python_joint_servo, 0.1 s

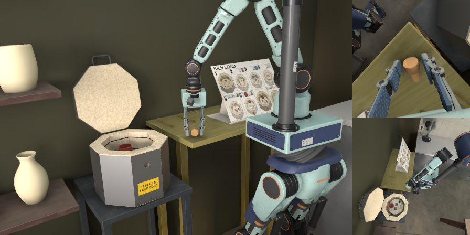R joints -80 21 -25 127 0 32 80, 270 302 950, 15 -6 -99, 39 92 0, 46. Torso joints 397. Base. Camera -823 891 1370, 87 -40 -28, -43 -90 -5
arm.servo_j([-1.402, 0.375, -0.442, 2.212, 0.003, 0.557, 1.388])
arm.gripper.move(0.046)
torso.move(0.397)
base.move(0.000, 0.000, 0.000)

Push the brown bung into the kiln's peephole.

arm.servo_j([-1.406, 0.375, -0.444, 2.212, 0.000, 0.557, 1.394])
